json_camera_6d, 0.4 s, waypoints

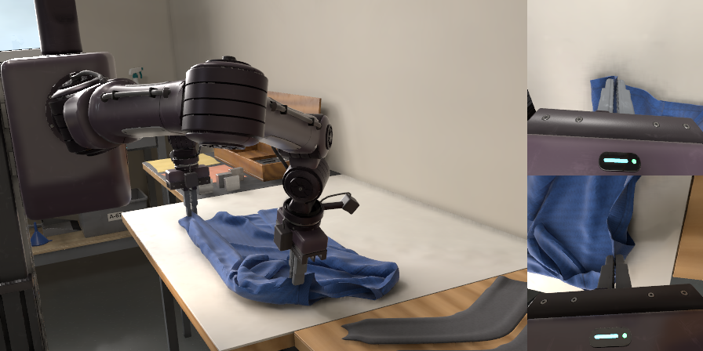R 60 182 1103, -5 86 50, 38 48 -79, 2. L -196 98 1657, 8 97 22, 92 -15 35, 5. Base. Camera 1307, -8 -97 -22
{"right": {"position": [0.060, 0.182, 1.103], "rotation": [0.923, -0.156, 0.353, 0.382, 0.483, -0.788], "gripper": 0.002}, "left": {"position": [-0.196, 0.098, 1.657], "rotation": [-0.376, -0.174, 0.910, 0.923, -0.155, 0.352], "gripper": 0.005}, "base": [0.000, 0.000, 0.000]}

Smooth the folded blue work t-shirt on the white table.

{"right": {"position": [0.059, 0.191, 1.097], "rotation": [0.923, -0.153, 0.353, 0.373, 0.578, -0.725], "gripper": 0.000}, "left": {"position": [-0.196, 0.093, 1.679], "rotation": [-0.376, -0.176, 0.910, 0.923, -0.156, 0.352], "gripper": 0.007}, "base": [0.000, 0.000, 0.000]}
